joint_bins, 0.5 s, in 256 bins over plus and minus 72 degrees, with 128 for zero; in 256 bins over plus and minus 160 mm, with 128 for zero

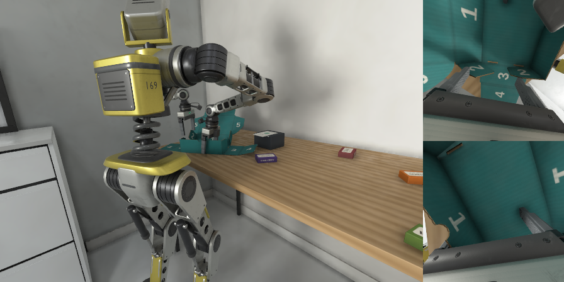R joints 72 21 -102 95 72 -64 -7, 390 -8 16, 1 17 -98, 100 -8 0, 110. L joints 71 40 -84 104 72 -86 -26, 435 150 98, 6 0 -100, -100 -1 -6, 101. Torso joints 426. Base. Camera -520 -507 326, 85 46 -25, 46 -89 -6

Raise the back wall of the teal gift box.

128 128 128 128 128 128 128 255 127 128 127 127 126 130 128 185 128 128 128 128
